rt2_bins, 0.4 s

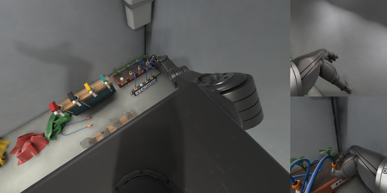R 627 -422 111, 47 54 -69, 74 -67 -1, 15, tips 14 20 104, 13 57 106, 6 37 55, -9 34 48, -18 33 44. L 435 281 710, 77 -56 -31, -60 -80 -3, 81, tips 13 10 103, 18 -89 104, 3 -89 105, -11 -90 102, -24 -88 86. Base. Head -34 66. Camera 103 -33 783, 34 -23 -91, -56 -83 0

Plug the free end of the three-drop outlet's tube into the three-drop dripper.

0 128 128 131 128 128 128 207 128 131 128 128 128 128 128 127 132 128 128 131 128 128 130 128 128 128 128 128 128 0 128 128 128 128 128 128 128 128 128 128 128 128 128 128 128 128 128 128 128 128
